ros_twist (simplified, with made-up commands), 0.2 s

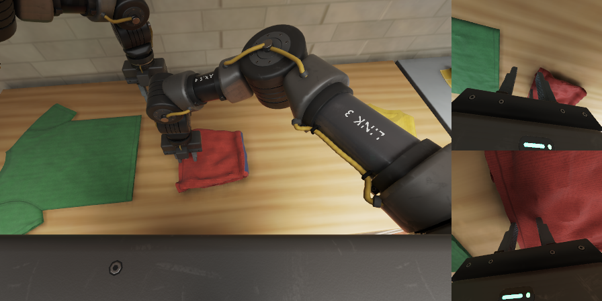R 443 127 17, 0 0 -100, 11 -99 0, 39. L 601 225 132, -11 -1 -99, 11 -99 0, 39. Base. Head 0 60. Camera 117 0 639, 50 0 -87, 0 -100 0

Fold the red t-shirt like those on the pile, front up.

right_twist: {linear: {x: 0.000, y: 0.000, z: -0.008}, angular: {x: 0.00, y: 0.00, z: 0.00}}
right_gripper: {position: 0.039}
left_twist: {linear: {x: 0.000, y: 0.000, z: 0.000}, angular: {x: 0.00, y: 0.00, z: 0.00}}
left_gripper: {position: 0.039}
cmd_vel: {linear: {x: 0.000, y: 0.000}, angular: {z: 0.00}}
head: {pan: 0.00, tilt: 0.00}
